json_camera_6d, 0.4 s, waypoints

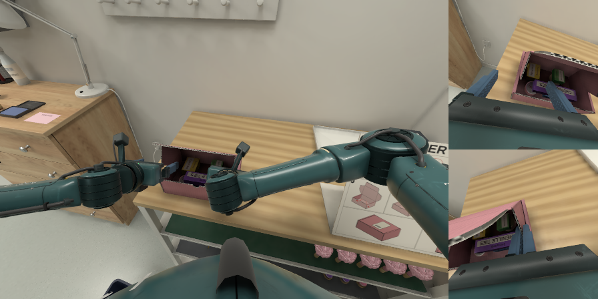R 29 69 540, 14 -5 99, 98 17 -13, 3. L -199 44 534, 13 -12 98, 99 8 -12, 100. Base. Head 3 43. Camera 1404, 0 -73 -68
{"right": {"position": [0.029, 0.069, 0.540], "rotation": [0.164, -0.984, -0.072, 0.976, 0.172, -0.131], "gripper": 0.003}, "left": {"position": [-0.199, 0.044, 0.534], "rotation": [0.066, -0.989, -0.132, 0.989, 0.082, -0.122], "gripper": 0.100}, "base": [0.000, 0.000, 0.000], "head": [0.050, 0.750]}

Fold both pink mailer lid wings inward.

{"right": {"position": [0.030, 0.069, 0.540], "rotation": [0.168, -0.984, -0.066, 0.976, 0.175, -0.130], "gripper": 0.006}, "left": {"position": [-0.272, 0.029, 0.501], "rotation": [0.470, -0.868, 0.157, 0.875, 0.436, -0.211], "gripper": 0.100}, "base": [0.000, 0.000, 0.000], "head": [0.047, 0.750]}
